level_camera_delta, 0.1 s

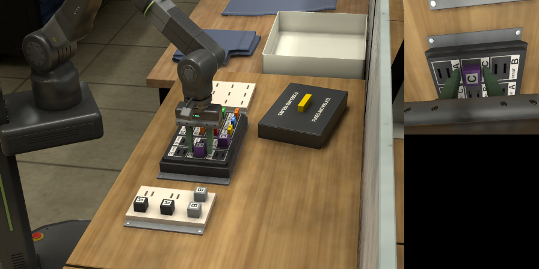R -39 895 1490, 0 100 0, -97 0 23, 39. Base. Camera 963, -2 50 87, 100 4 0

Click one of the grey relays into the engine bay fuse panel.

R500485497500500500500 B500500500
